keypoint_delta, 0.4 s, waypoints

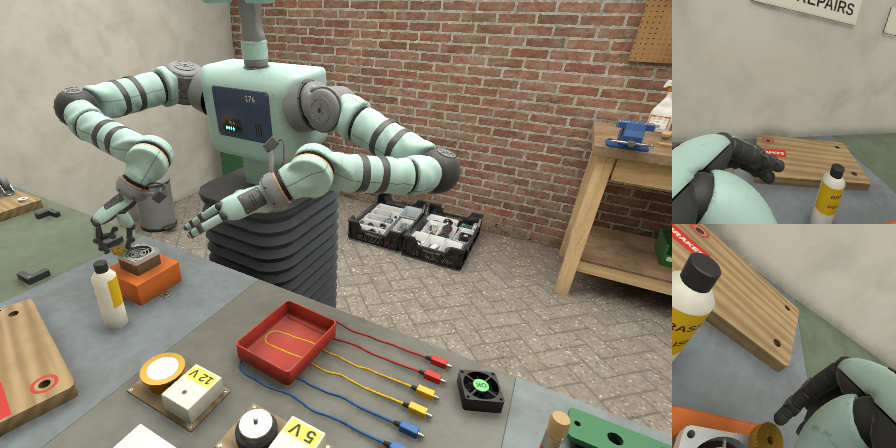R -448 440 735, 0 100 1, -88 0 -48, 17, tips 13 19 104, 13 60 105, 5 36 62. L -213 326 650, -71 58 41, 50 0 87, 81, tips 13 10 103, 18 -89 104, 3 -89 105. Base. Camera 544, 1 45 89, 100 -3 0

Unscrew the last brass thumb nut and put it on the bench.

R501503500485501492514501508t501520495i502480495m500500497 L500500500 B500500500
